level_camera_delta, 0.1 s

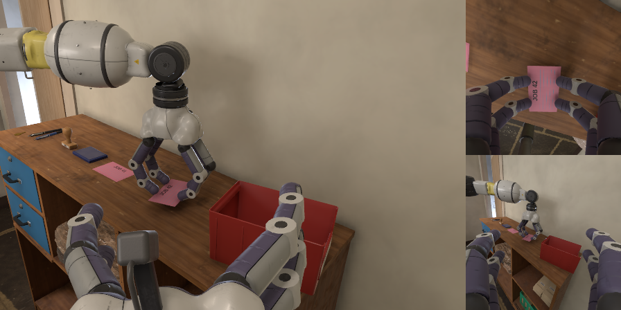R -34 247 334, 0 7 100, 99 -16 1, 202, tips 29 -117 235, 29 116 235, -29 116 235, -29 -116 235. L -137 471 813, 0 100 0, 95 0 -31, 54, tips 29 40 219, 29 -40 220, -29 -40 219, -29 41 220. Camera 1472, 2 41 91, 100 -5 0

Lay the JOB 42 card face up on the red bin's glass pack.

R500500500i500500500m500500500r500500500 L522471482505502491497t500500500i500502500m500502500r500497500
